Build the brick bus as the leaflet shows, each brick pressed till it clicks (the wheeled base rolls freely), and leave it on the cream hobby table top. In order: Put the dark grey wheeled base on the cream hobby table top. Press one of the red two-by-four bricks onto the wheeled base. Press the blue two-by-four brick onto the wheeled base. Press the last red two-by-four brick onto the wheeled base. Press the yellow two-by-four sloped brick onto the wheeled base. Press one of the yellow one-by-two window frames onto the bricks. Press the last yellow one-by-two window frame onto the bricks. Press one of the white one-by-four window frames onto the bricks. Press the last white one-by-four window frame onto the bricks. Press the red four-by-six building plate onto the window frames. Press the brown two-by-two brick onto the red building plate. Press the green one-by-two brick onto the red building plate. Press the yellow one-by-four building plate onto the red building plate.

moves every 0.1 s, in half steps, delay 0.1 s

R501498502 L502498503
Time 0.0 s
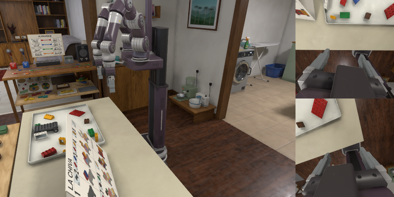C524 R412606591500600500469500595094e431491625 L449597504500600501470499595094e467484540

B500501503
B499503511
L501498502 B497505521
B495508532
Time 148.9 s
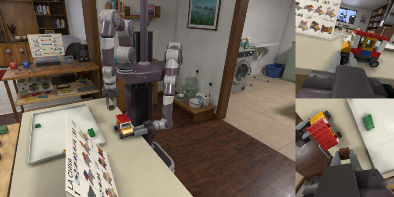C524 R451630506499600500404499472031e455504517 L479659485411500454454500589027e538597541

R567520491499460498500
R539524498499482498500
R517518503
Re505510511
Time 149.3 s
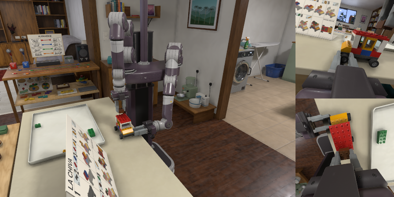C524 R461634504500600500411500455031e462507514 L479659485411500454454500589027e538598541

Re501504516
Re501504516
Re500504514
Re500504514
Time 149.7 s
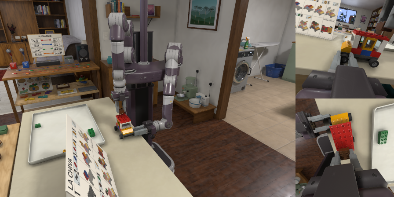C524 R461634504500600499411500455031e462507514 L479659485411500454454500589027e538598541

Re500504514
Re500504514
hold
hold
R502504499513498506500
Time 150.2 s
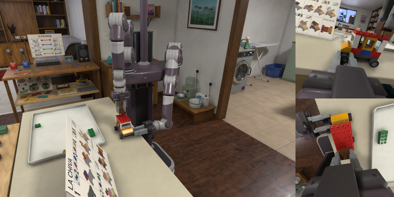C524 R461634504500600499411500455031e462507514 L479659485411500454454500589027e538598541

R502508496528498513500
R503508493534500518500
R503508493532500519500
R504508495526500514500
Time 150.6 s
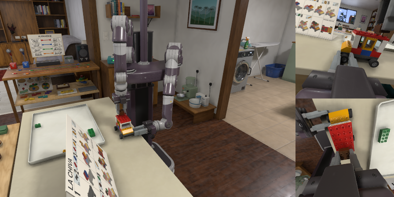C524 R461635503491598518411500454031e467513510 L479659485411500454454500589027e538597541

R502506496514500507500
R502508499
R503508501
R504510499
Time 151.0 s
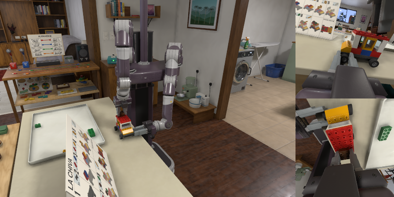C524 R461637502486595528411500454031e469516506 L479659485411500454454500589027e538598541

R503512498
hold
R501512497
R499512498
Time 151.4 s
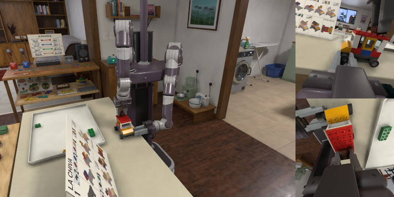C524 R461637502485595528411500454031e469516506 L479659485411500454454500589027e538598541

R498510501
R499510506
R502510506
R503512505
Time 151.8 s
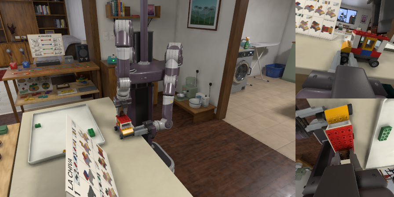C524 R461637502486595527411500454031e469516506 L479659485411500454454500589027e538598541

R507512503
R507512500
R506514498
R505516497
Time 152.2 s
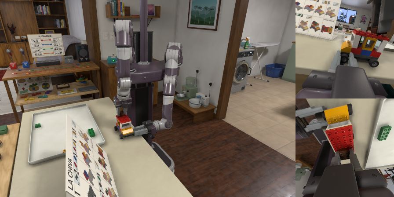C524 R461637502485595528411499454031e469516506 L479659485411500454454500589027e538598541

R503518498
R503520501
R501524502
R501526502
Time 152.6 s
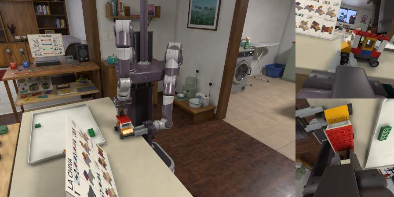C524 R461637502485595528411500454031e469516506 L480659485411500454454500589027e538598541

R501526502
Re501526512
Re498524508
hold
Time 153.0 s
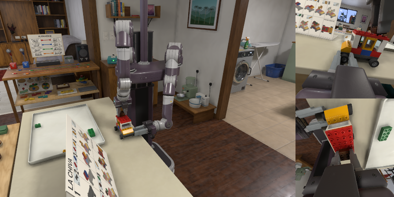C524 R461637502485595528411500454031e469517507 L480659485411500454454500589027e538598541

hold
hold
R501510502
R501496502
R501492502
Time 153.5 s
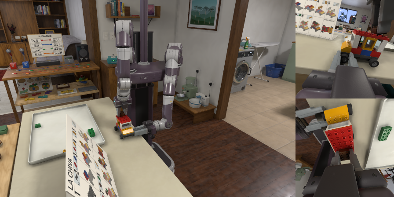C524 R461637502486595528411500454031e469517508 L480659485411500454454500589027e538597541

R502488503
hold
hold
hold
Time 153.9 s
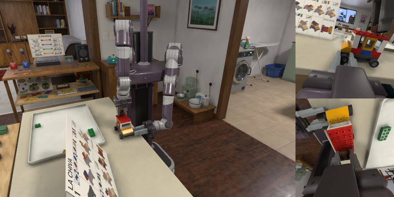C524 R462636502486595527411500454031e469515509 L479659485411500454454500589027e538597541

hold
hold
hold
hold
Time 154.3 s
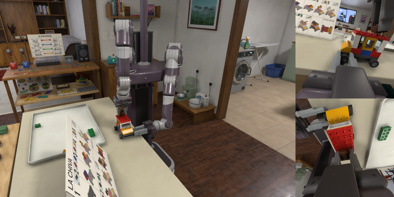C524 R462636502486595527411500454031e468515509 L479659485411500454454500589027e538597541

R499504503516500509500
R499510503529500514500
R501516504523500513500
R500518507
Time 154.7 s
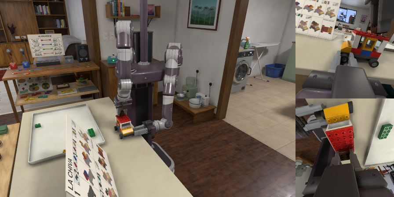C524 R461637502480590539411500454031e471521503 L479659485411500454454500589027e538597541

R498522508
R500524507
R501528504500502500500
R501530502
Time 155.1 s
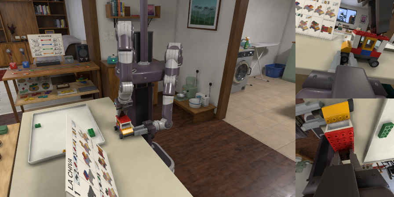C524 R462637502479589540411500454031e471521502 L479659486411500454454500589027e538598541

R503532501
R502500499500500500500 L502500499500500500500
hold
hold
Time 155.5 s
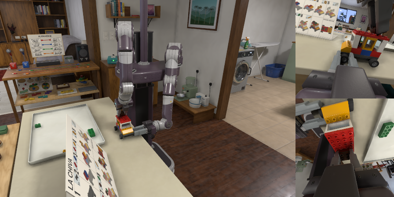C524 R462636501479589541411500454031e471521502 L479659486411500454454500589027e538598541

L500500500
R499500503
hold
R499498503
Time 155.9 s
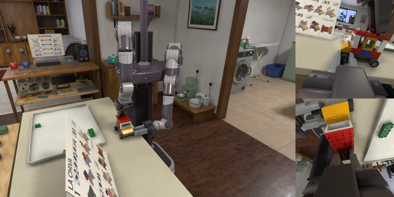C524 R462637501479589541411500454031e471521502 L479659485411500454454500589027e538598541

R499494503
R499488503493500497500
R499484506483500492500
R499486510474500486500
R498488511467500483500
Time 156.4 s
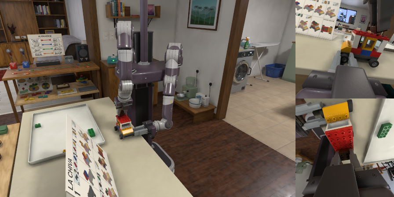C524 R461635502482592534411500454031e469516508 L479659485411500454454500589027e538598541

R498492511464500483500
R498496511463500481500
R499498510467500483500e474476522 Le499500498
R498500508475500488500
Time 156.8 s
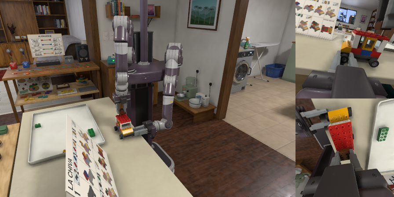C524 R461634504495599510411500454031e464509517 L479659485411500454454500589027e538598541

R499502506484502491500
R499502503492500496500
hold
hold
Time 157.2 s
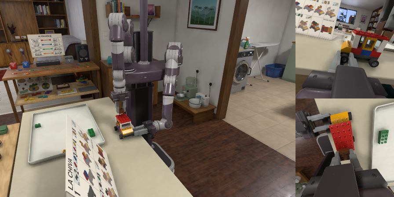C524 R460634504500600500411500454031e461508513 L479659485411500454454500589027e538597541

R502498503 L501500502
hold
hold
R502506499
